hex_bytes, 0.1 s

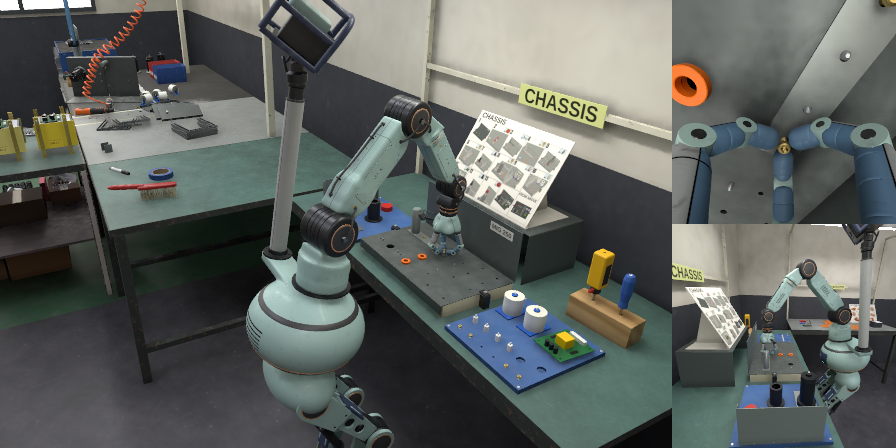R 369 928 1624, 0 100 0, 89 0 46, 12, tips 0 -14 132, 12 7 132, -13 6 132. Base. Camera 961, 0 45 89, 100 0 0

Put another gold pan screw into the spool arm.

8007FF7E7800800800EA3800800800800800800800800800800800800
